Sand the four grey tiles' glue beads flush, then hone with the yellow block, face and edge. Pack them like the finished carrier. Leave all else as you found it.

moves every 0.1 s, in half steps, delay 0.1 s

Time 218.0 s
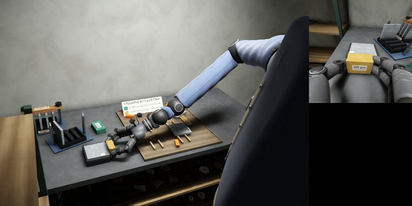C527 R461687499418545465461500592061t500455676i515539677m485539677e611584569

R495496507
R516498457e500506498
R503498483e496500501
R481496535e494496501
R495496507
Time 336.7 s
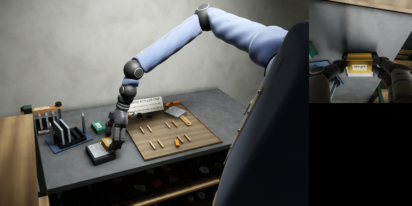C527 R459682502471594484546499411060t500456675i515537677m485540677e563545565

R515506477
R521506468
R497506507
R471506545e496504499
R494506511e496500499
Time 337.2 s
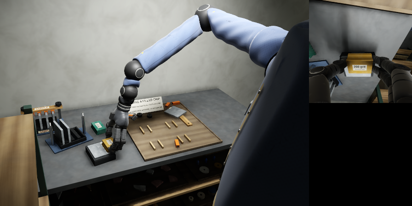C527 R458682503471594484546499411060t500456675i515538677m485540677e563545565

R526506459
R510506486
R479506536
R497506507
R526506458e500508500
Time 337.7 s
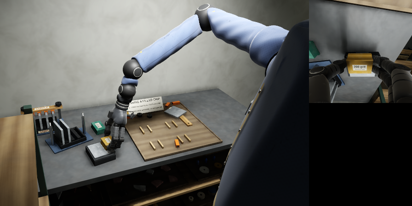C527 R458682503471594484546499411060t500456675i515537677m485540677e563545565

R510506486e500504500
R479506536e496502499
R495506509
R526506458
R510506486
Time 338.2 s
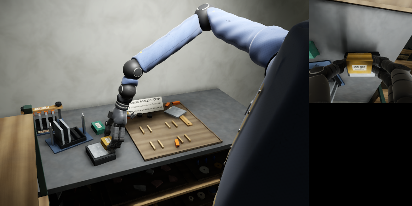C527 R459682500471594484546499411060t500455675i515537677m485539677e563545565

R479506536
R497506509e500506500
R526506458e496504499
R510506484e496504499
R479506536
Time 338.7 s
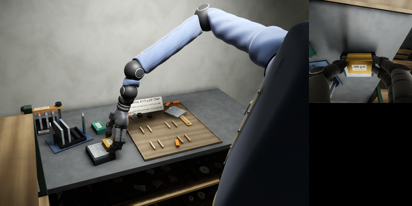C527 R459682502471594484546499411060t500456675i515538677m485540677e563545565

R497506509
R526506459
R510506484
R479506534e496504499
R495506507e496502499
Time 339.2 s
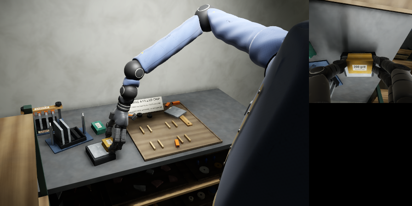C527 R457682504471594484546499411060t500456675i515538677m485540677e563545565

R526506459e502506502
R510506486e502506502
R479504536e496506499
R495506509e502508502
R526506458e502508502
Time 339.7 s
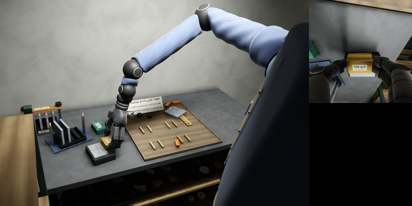C527 R458682502471594484546499411060t500455675i515537677m485539677e563545565

R512504484e500508500
R479504536e496506499
R495506507e502506502
R526506458e502508502
R512504484e502508502
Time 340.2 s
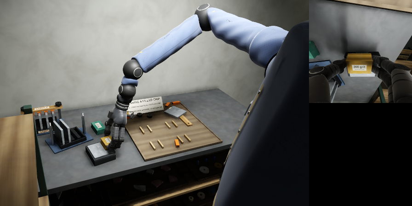C527 R460682500471594484546499411060t500455675i515537677m485539677e563545565

R479504536e496506499
R495506509e496506499
R526506458
R510506484
R479504536
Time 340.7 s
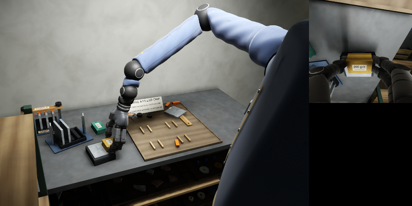C527 R459682500471594484546499411060t500456675i515538677m485540677e563545565

R495504509
R526506458e500508500
R510506484e496502499
R481504535
R497504507
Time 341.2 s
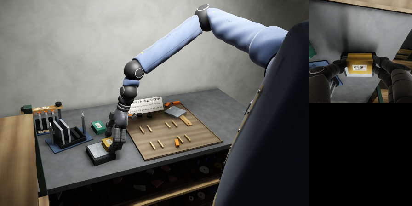C527 R458682504471594484546499411060t500456675i515538677m485540677e563545565

R529506455
R521506466
R497504507e493502497
R489504518
hold
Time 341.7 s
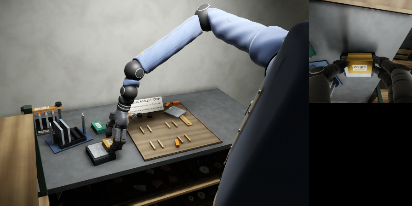C527 R459682501471594484546499411060t500456675i515538677m485540677e563545565

hold
Rt500524495i500480496
R500500500
R498478500
R498452498
R497438494
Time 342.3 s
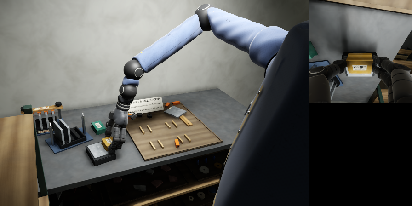C527 R458678502471595484546499411060t500456676i515538677m485540677e564543565

R499444492
R501462494e504480499
R499478496
R500492498
hold
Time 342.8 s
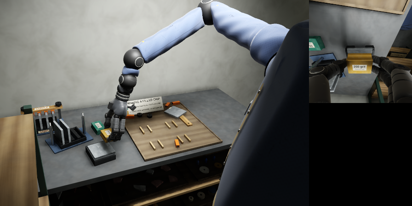C527 R458669501471595484546499411060t500456676i515538677m485540677e565538565

hold
hold
hold
R515496508492498513500e560508519
R531494517484496529500e623528535
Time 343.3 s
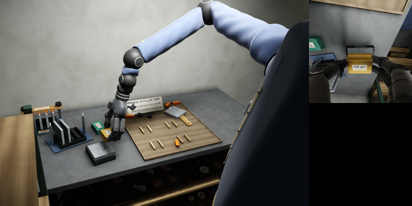C527 R459669502468593482547499412060t500456676i515538677m485540677e570538566

R542494524481496535500
R542494526480496538500
R538496524480496538500
R536496523478496538500
R538498522468504539500
